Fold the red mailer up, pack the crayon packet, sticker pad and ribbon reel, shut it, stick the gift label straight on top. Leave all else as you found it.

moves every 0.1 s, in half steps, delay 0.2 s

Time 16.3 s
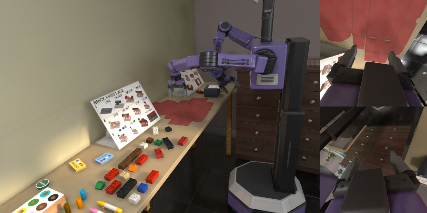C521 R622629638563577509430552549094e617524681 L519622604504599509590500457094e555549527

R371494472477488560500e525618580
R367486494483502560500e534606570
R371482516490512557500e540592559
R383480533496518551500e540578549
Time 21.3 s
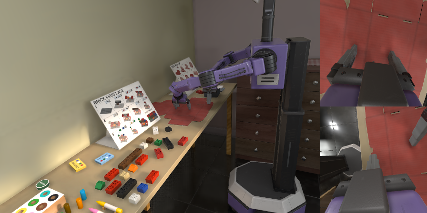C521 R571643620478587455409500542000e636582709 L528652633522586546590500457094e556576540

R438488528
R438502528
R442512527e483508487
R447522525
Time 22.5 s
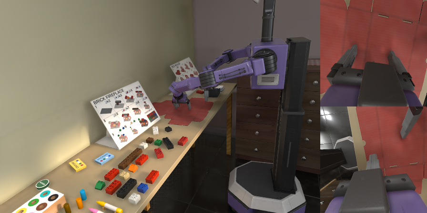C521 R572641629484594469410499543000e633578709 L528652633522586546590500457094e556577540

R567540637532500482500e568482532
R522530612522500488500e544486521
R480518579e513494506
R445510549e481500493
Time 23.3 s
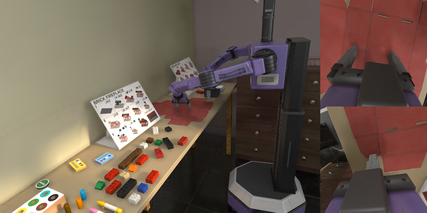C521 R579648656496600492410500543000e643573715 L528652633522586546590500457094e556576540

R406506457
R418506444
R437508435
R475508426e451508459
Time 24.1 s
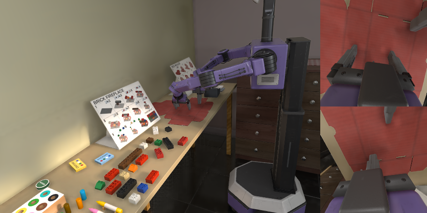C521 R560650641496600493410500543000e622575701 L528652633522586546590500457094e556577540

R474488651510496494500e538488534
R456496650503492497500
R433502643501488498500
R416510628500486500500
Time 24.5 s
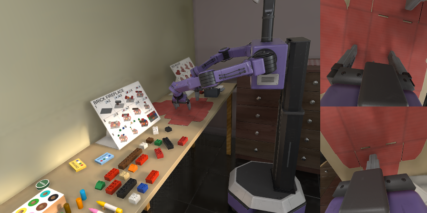C521 R558647659500600500409500542000e625573704 L528652633522586546590500457094e556577540

R413516611500486500500e470516473
R421524582e463524463
R434532556
R456536529
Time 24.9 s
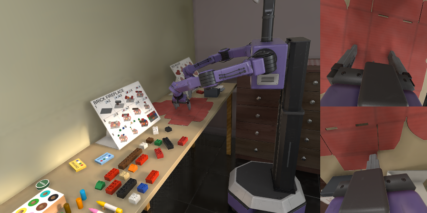C521 R546649680500600499406501535000e624574704 L528652633522586546590500457094e556576540

R475534514
R488524505
hold
R496508501
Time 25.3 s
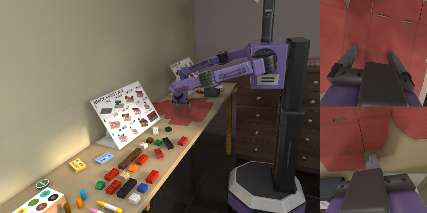C521 R539653685500600499406501534000e619577698 L528652633522586546590500457094e556576540

hold
hold
hold
hold
hold
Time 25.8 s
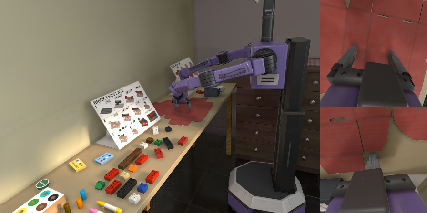C521 R539654685500600500406500534000e619578697 L528652633522586546590500457094e556576540

R496506501
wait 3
R518470480500510500500 L502524501
R542442454500520500500 L502526501
R569438424500520500500e542462549
R586460400e539474540
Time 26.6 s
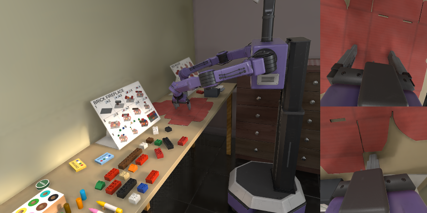C521 R539654684500600500406500535000e619578698 L528652633522586546590500457094e556576540

R595484385e533486530
R597494378e522492519
R597498376e510492509
R598498374e501494502
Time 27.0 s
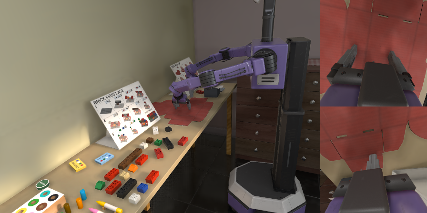C521 R552646670499600500410499543000e626572705 L528652633522586546590500457094e556577540

R598500374e490496493
R596502373e476498481
R579506366499504498500e458500465
R557510362499510498500e440508446
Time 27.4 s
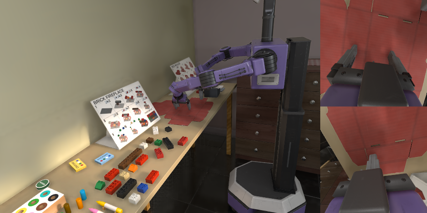C521 R567645649499600500410499543000e627571706 L528652633522586546590500457094e556577540

R533520368499516498500e430512431
R514530385501518498500e435518428
R502540419e454526441
R499546452
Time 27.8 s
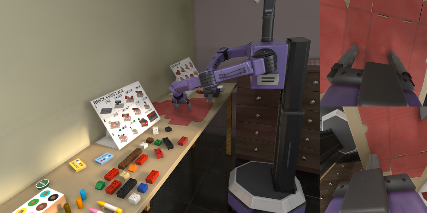C521 R578646628500600500412500547000e619572699 L528652633522586546590500457094e556577540

R498544479
R498534493
R496522499
R498512501498500499500
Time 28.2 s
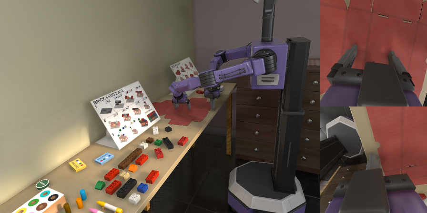C521 R579652617500600501414500552000e612576691 L528652633522586546590500457094e556577540

hold
hold
hold
R493504502
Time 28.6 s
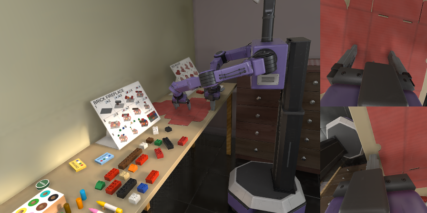C521 R579654617500600500415500552000e612577690 L528652633522586546590500457094e556577540

R490504506
R485504508
R478504511
hold
hold
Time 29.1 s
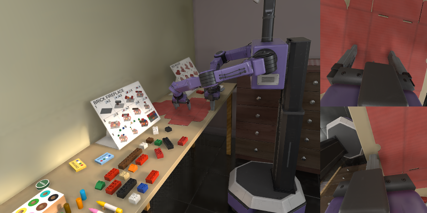C521 R578654617500600500414500552000e612577690 L528652633522586546590500457094e556577540

hold
hold
R488504505 L504528499
L504530499
R486504506497502503500
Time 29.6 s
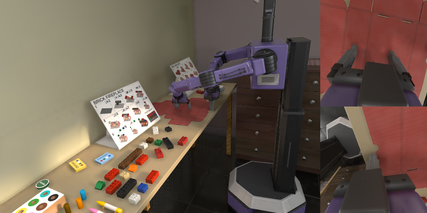C521 R577654618500600500414501552000e612577690 L528652633522586546590500457094e556577540

R486502506494502507500
R486500506484502512500e531516531
R486498506474500518500e550524550
R486494506462498525500
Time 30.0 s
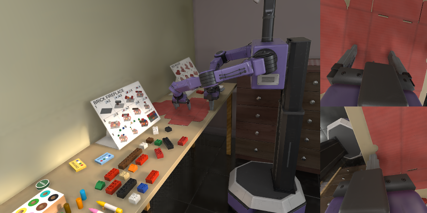C521 R577654618499600497415501552000e613577691 L528652633522586546590500457094e556577540

R486492506457496527500
R483488508455488527500
R481484509460482524500
R478478511463482521500
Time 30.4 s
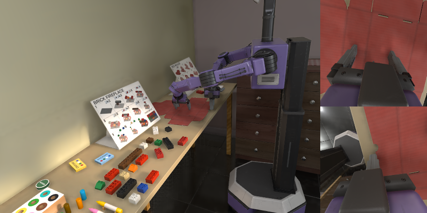C521 R577654618488597477413501550000e622581700 L528652633522586546590500457093e556577540

R476472512470486519500
R473466513480494513500e537500523
R469460514489500509500
R462456516
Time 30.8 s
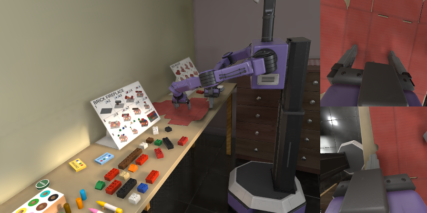C521 R576650618482588457409502541000e633583707 L528652633522586546590500457093e556577540

R455454521499504504500
R445458524
R440468527
R452482522
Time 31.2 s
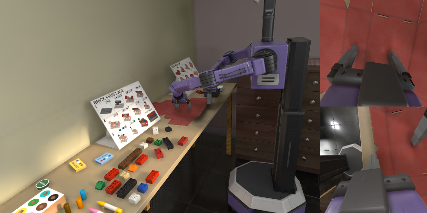C521 R572643620480587454409501542000e635581709 L528652633522586546590500457093e556577540

R467494516
hold
hold
hold
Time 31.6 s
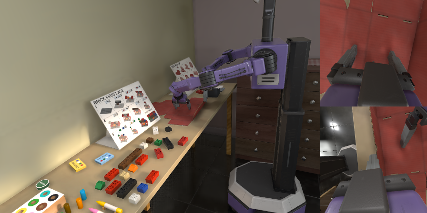C521 R566639623479587454409501542000e633578709 L528652633522586546590500457093e556577540

hold
R471504515e495508495 L504526501
R452504524 L502522501
R438510528500502500500
R440518529
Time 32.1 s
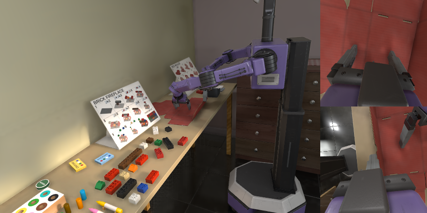C521 R565639623479586454409500542000e633578709 L528652633522586546590500457093e556577540

R445524526
R459528522502500501500
R511512505509500496500e498498499
R567496492519500491500e507482510
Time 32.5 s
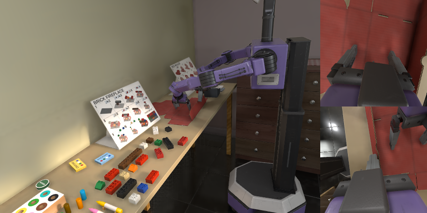C521 R557640627479586454410500543000e631579707 L528652633522586546590500457093e556576540

R609494506529500487500e521466522
R623506535538500484500e530466527
R618524577541500480500e543466533
R607534607543500479500e551472533
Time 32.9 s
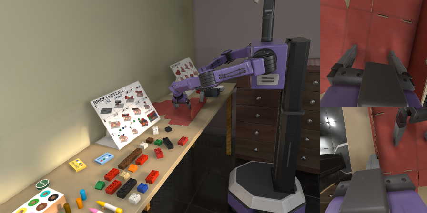C521 R564641627482590461410500543000e631577708 L528652633522586546590500457093e556576540

R588540631539500480500e564476537
R567540637532500482500e571486535
R524530615522500488500e546490521
R480518579
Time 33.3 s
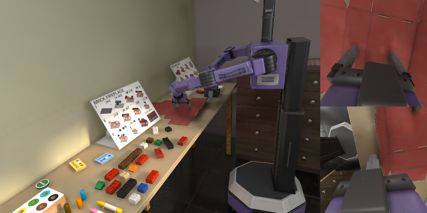C521 R581645641491598482410499543000e639573713 L528652633522586546590500457093e556576540

R445508547
R428504528
R416510512
R406516494e431514464
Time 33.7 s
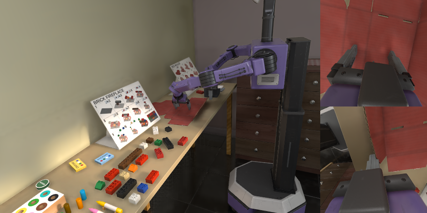C521 R583648655496600491410500543000e644571715 L528652633522586546590500457093e556576540

R405518469
R406522444
R421524428 L502522501
R435518428e427516442 L501522502
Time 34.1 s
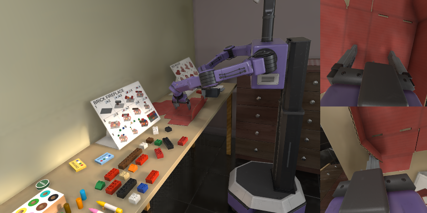C521 R569647658495600492410499544000e635571711 L528652633522587545590500457094e556576540

R473506426e450508457
R504504435502500501500e470504473
R506498493509500496500e488494490
R488490565514500494500e504484507
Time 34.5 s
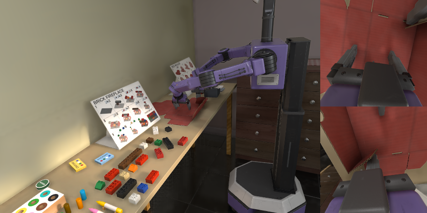C521 R558650646497600492410500543000e622574702 L528652633522586546590500456094e556577540

R477486625514498494500e526482526
R474490651507496496500e540488536
R455496652503492497500e530498525
R433502643501486498500e510504507
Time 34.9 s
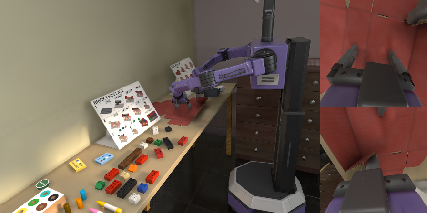C521 R558649650499600498410500543000e622572702 L528652633522586546590500456094e556577540

R416508628501484498500e485510486
R413516609500486500500e469518470
R421524582e461520462
R434534556e460524458
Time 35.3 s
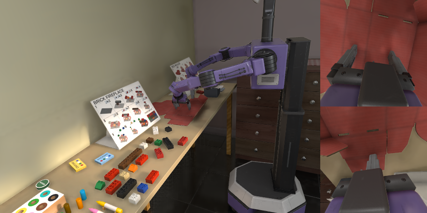C521 R550648673500600499407501537000e625572704 L528652633522586546590500456094e556576540

R454536531502498501500
R473534513
R486524504
R495516503
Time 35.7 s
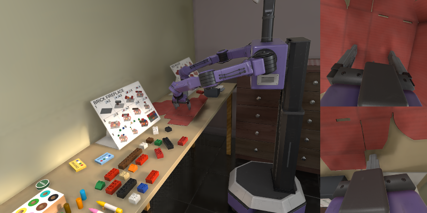C521 R539652685501600499406501534000e619576698 L528652633522586546590500456094e556576540

hold
hold
hold
hold
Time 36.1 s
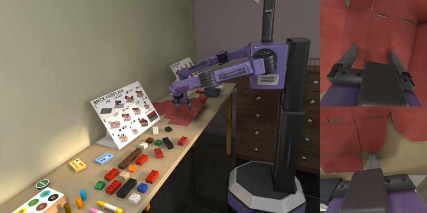C521 R538655685500600500406500533000e618577697 L528652633522586546590500456094e556576540

R493506490
R489506478500502500500
R488506476
R490504483
R494502492
R493498494
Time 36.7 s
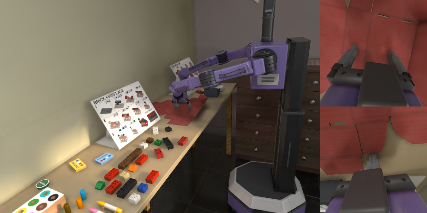C521 R537655683500600500406500534000e617577696 L528652633522586546590500456094e556577540

R493492494
R494484492
R492478492
R493472490
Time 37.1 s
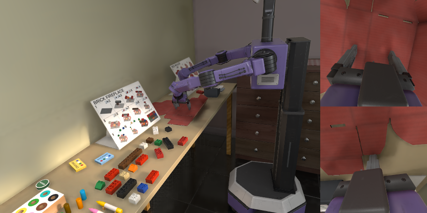C521 R537654683500600501406500534000e616576695 L528652633522586545590500456094e556576540

R490466485
R488460482e499488502
R483454472
R479452465
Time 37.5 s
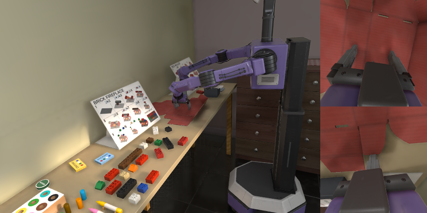C521 R537650682500600501406500534000e616574696 L528652633522586545590500456094e556576540

R472462451498504499500
R469474439498508499500
R464486428498510499500
R460496422500512500500e460502443
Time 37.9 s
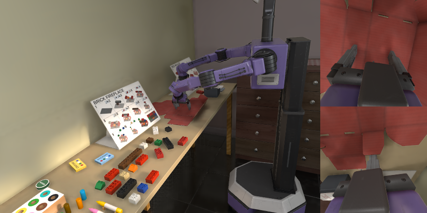C521 R535642677500600500406500535000e615571695 L528652633522586546590500456094e556576540

R458512420500512500500
R459528424500512500500
R466550434
R471562446
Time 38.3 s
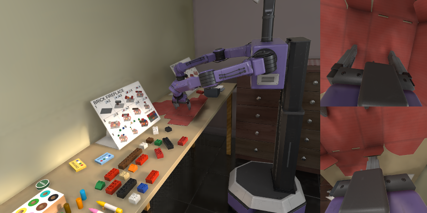C521 R529640665500600500409500540000e608571686 L528652633522586546590500456094e556576540

R481558465
R488542482
R501494513 L502518501
R515450542e521476558 L502514501
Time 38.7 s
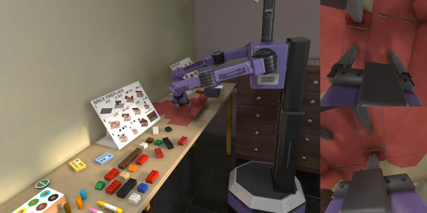C521 R525648656501600500410501544000e603575675 L528652633522586546590500456094e556576540

R532434578e541468592 L502500501
R547446600499500502540e557474607 L512486501499502502500
R545478592502500507540 L559484512
R537502567505500512540 L604486523e494478476
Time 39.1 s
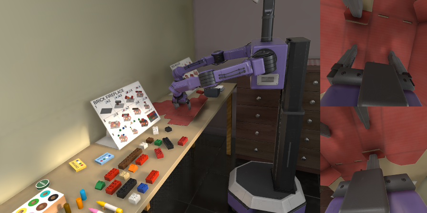C521 R526644660500600500410500544000e606573681 L528652633522586546590500456094e556576540

R520518526503500505540 L604500521
R501524496498500493536 L571514514
R489524472 L531524507
R486520463 L510526503
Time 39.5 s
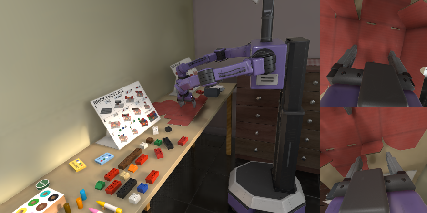C521 R533642672496600502410495544081e614571694 L540651636521587545590501456094e555573537

R499512466 L504520501
R513502475
R521490483
R522480488499500498500e515490521
